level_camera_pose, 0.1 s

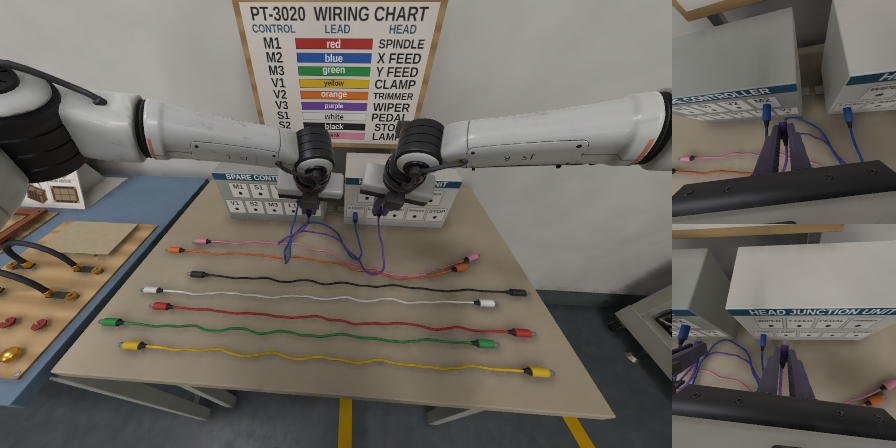R 111 364 431, -2 86 51, 98 13 -17, 14. L -71 385 456, -14 86 50, 99 13 5, 15. Base. Head 3 44. Camera 487, 0 69 72, 100 0 0
R528591358498586551598513483014 L482596364486586550599513505015 B500500500 E500500

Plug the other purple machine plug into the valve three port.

R523591359492586551599514492000 L482604364491586550599513495000
